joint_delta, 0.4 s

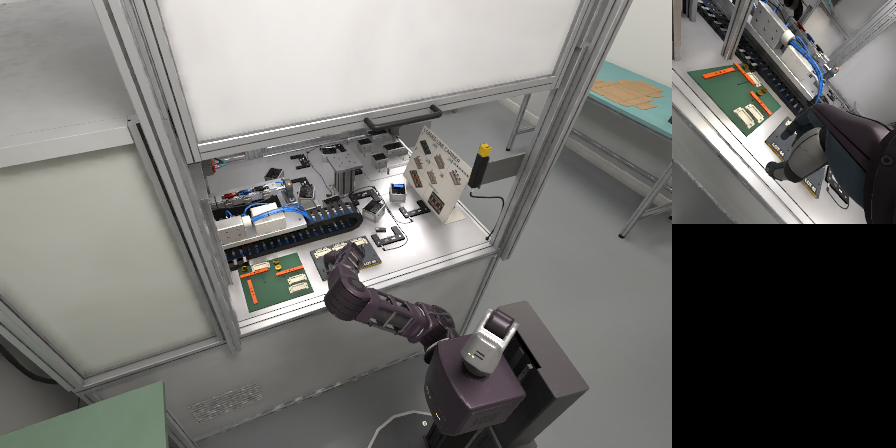R joints 128 -1 101 127 -76 -41 -71, 282 -497 213, 2 0 -100, 33 -94 1, 23, tips 13 15 104, 13 64 106, 5 37 62, -8 33 55, -18 33 50. Torso joints 666. Base. Camera 459 326 1252, -17 -70 -69, -97 23 0

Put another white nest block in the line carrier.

R501500499501501499498500t500500500i500500500m501500500r500500500l500500501 B494505492
